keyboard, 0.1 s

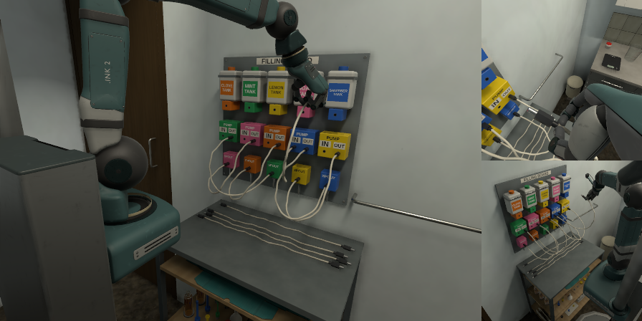R 184 62 749, -3 81 59, 82 35 -44, 0, tips 18 35 106, 20 51 108, 6 45 63. Base. Camera 591, 1 28 96, 100 -3 0

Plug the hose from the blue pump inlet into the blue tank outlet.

> d17 f2 w15 j2
